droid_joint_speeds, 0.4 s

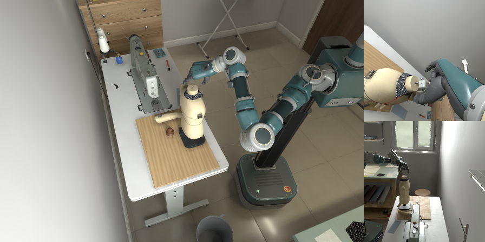R joints 71 44 78 131 -48 -91 -86, -46 -611 413, -38 -22 -90, 13 -97 18, 52, tips 15 1 124, 15 92 125, 6 44 75, -10 40 66, -21 39 59. Torso joints 757. Base. Camera 729 -729 1102, -63 5 -78, 7 100 1

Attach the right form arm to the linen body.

[0.02, 0.06, -0.14, -0.03, -0.08, -0.10, 0.04, 0.46, 0.000, 0.000, 0.000, 0.000, 0.000, 0.000, 0.000, 0.000, 0.000, 0.000, 0.000, 0.000, 0.000, 0.000, 0.000, 0.000, 0.000, 0.000, 0.000]
